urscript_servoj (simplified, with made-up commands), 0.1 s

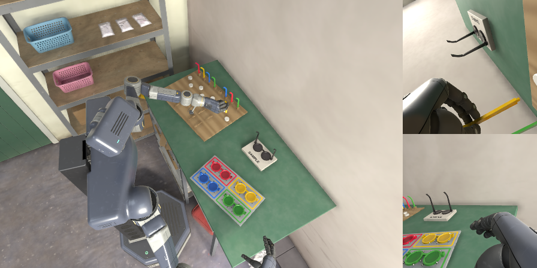R joints 70 63 -54 42 118 -97 -38, 480 -423 130, -10 80 -59, 91 31 27, 96, tips 15 -12 123, 21 106 124, 4 106 125, -13 107 122, -28 104 102. L joints 82 76 -103 97 -15 2 7, 599 342 151, 92 30 -24, -30 95 0, 2, tips 15 -36 124, 23 -54 125, 6 -52 125, -10 -40 63, -22 -39 57. Torso joints 577. Base. Camera 214 -544 1274, 14 53 -83, 97 -26 0
right: servoj([1.2264, 1.1001, -0.9421, 0.7412, 2.0642, -1.7012, -0.6616])
right: rq_move(0)
right: set_thumb([0.015, -0.012, 0.123])
right: set_index([0.021, 0.106, 0.124])
right: set_middle([0.004, 0.106, 0.125])
right: set_ring([-0.013, 0.107, 0.122])
right: set_little([-0.028, 0.104, 0.102])
left: servoj([1.4324, 1.3244, -1.8053, 1.6985, -0.2695, 0.0281, 0.1297])
left: rq_move(249)
left: set_thumb([0.015, -0.036, 0.124])
left: set_index([0.023, -0.054, 0.125])
left: set_middle([0.006, -0.052, 0.125])
left: set_ring([-0.010, -0.040, 0.063])
left: set_little([-0.022, -0.039, 0.057])
set_torso([0.577])
set_base([0.000, 0.000, 0.0000])

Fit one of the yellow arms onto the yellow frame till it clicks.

left: servoj([1.3403, 1.3094, -1.8341, 1.7987, -0.2658, -0.1778, 0.1259])
left: rq_move(255)
left: set_thumb([0.015, -0.039, 0.123])
left: set_index([0.024, -0.053, 0.125])
left: set_middle([0.006, -0.050, 0.125])
left: set_little([-0.021, -0.039, 0.057])
set_base([0.000, 0.000, -0.0001])
